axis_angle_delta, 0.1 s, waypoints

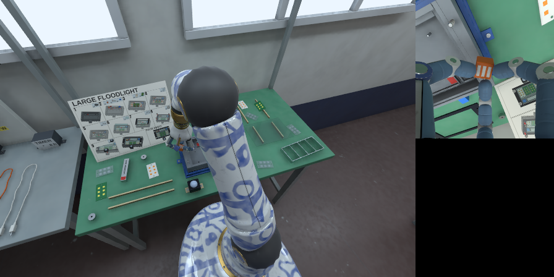R 505 103 910, 8 11 -99, 78 61 13, 20, tips 0 -20 133, 16 11 133, -11 7 131. Base. Camera 14 129 1538, 61 -19 -77, -29 -96 0

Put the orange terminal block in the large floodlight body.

position: 2.1 -2.3 0.6; rotation: -0.04 -0.13 0.99 17.9; gripper: 0.6; thumb: 0.0 0.7 -0.5; index: -0.6 -0.9 -0.6; middle: 0.1 -0.1 0.0
base: 0.0 0.0 0.0
